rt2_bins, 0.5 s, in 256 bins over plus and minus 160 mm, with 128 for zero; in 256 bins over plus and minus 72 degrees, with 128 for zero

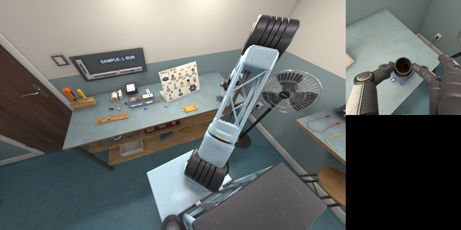R 568 -676 164, 42 -52 -74, -78 -63 0, 39, tips 0 -33 176, 30 97 175, 0 30 178, -30 97 175. Base. Camera 8 170 858, 55 -27 -79, -43 -90 0

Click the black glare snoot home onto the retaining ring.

0 129 128 125 128 128 128 215 128 128 128 128 128 128 128 128 128 128 128 128 128 128 128
